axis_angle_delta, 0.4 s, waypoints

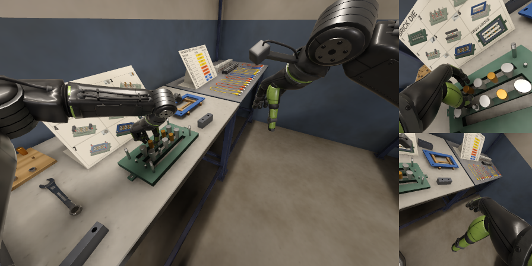R 457 -183 230, 0 0 -100, 100 0 0, 96, tips 15 -12 123, 21 106 124, 4 106 125, -13 107 122, -28 104 102. L 526 195 67, 1 3 -100, -42 -91 -3, 30, tips 15 -24 124, 24 -69 125, 6 -69 125, -10 -40 65, -22 -40 58. Base. Camera 109 -1 440, 78 0 -62, 0 -100 0

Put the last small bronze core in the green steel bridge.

right position: 0.0 0.0 0.0; rotation: -0.46 -0.88 0.13 0.1
left position: -0.7 1.4 11.0; rotation: 0.11 -0.05 -0.99 5.0; gripper: 3.0; thumb: 0.0 0.0 0.0; index: 0.0 -0.1 0.0; ring: 0.0 0.0 0.0; little: 0.0 0.1 0.1
base: 0.0 0.0 0.0
